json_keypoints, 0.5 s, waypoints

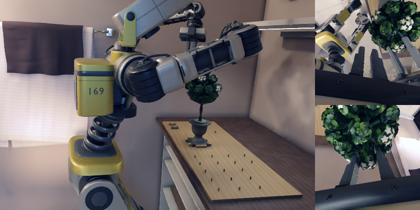R 416 129 1125, -23 54 -81, -93 -36 3, 34. L 365 191 1184, -23 -29 -93, 78 -63 0, 13. Base. Camera -163 -886 1255, 33 91 -25, 94 -33 6
{"right": {"points": [444.6, 65.1, 1222.4, 441.4, 139.2, 1124.3, 391.5, 119.6, 1125.8]}, "left": {"points": [392.6, 225.7, 1295.5, 377.7, 180.5, 1184.1, 352.2, 201.2, 1184.0]}, "base": [0.0, 0.0, 0.000]}

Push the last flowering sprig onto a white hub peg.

{"right": {"points": [444.8, 64.9, 1210.2, 440.4, 138.8, 1112.3, 392.4, 120.0, 1113.9]}, "left": {"points": [393.3, 225.7, 1296.2, 378.4, 180.5, 1184.8, 352.9, 201.2, 1184.7]}, "base": [0.1, 0.0, -0.001]}
